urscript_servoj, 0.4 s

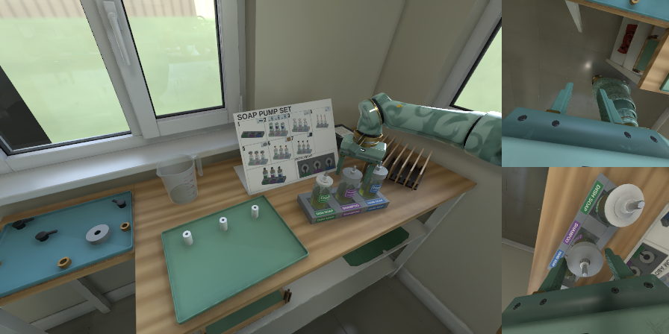R joints 106 70 -106 74 -114 97 -152, 502 -535 137, 0 1 -100, 81 59 1, 71. L joints 83 81 -62 118 138 -127 81, 401 403 227, 0 1 -100, -1 -100 -1, 46. Torso joints 284. Base. Head -24 37. Camera 168 -35 553, 73 -33 -60, -41 -91 0
servoj([1.8426, 1.2166, -1.8442, 1.2877, -1.9935, 1.6890, -2.6507]) # right
rq_move(91) # right
servoj([1.4491, 1.4104, -1.0745, 2.0518, 2.4113, -2.2227, 1.4200]) # left
rq_move(149) # left
set_torso([0.284])
set_base([0.000, 0.000, 0.0000])
set_head([-0.4209, 0.6477])

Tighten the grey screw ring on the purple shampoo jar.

servoj([1.8415, 1.2172, -1.8439, 1.2895, -1.9937, 1.6887, -2.6471]) # right
rq_move(184) # right
set_base([0.000, 0.000, -0.0004])
set_head([-0.4196, 0.6476])
